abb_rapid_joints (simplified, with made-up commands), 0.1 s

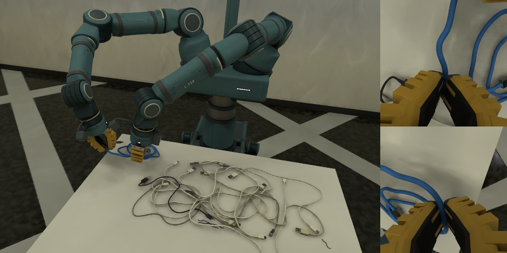R joints 52 70 54 79 -60 67 -4, 589 -311 66, -8 31 -95, 29 -90 -32, 3. L joints -14 84 27 58 -46 52 -33, 607 -194 64, 0 -21 -98, -99 -11 2, 0. Torso joints 114. Camera 1243 102 611, -83 -18 -53, -23 97 3
T_ROB_R: MoveAbsJ [51.6,69.6,54.0,79.0,-60.0,66.7,-4.0], v10, fine, tool0;
T_ROB_R: g_MoveTo 3.2;
T_ROB_L: MoveAbsJ [-14.1,84.3,26.7,58.0,-46.0,51.6,-32.6], v10, fine, tool0;
T_ROB_L: g_MoveTo 0.3;
Set_torso [113.9];

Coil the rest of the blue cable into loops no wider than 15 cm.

T_ROB_R: MoveAbsJ [55.3,67.7,54.7,85.8,-61.2,62.4,6.5], v300, fine, tool0;
T_ROB_R: g_MoveTo 3.0;
T_ROB_L: MoveAbsJ [-14.2,85.1,27.4,56.9,-45.7,52.6,-34.5], v50, fine, tool0;
T_ROB_L: g_MoveTo 0.1;
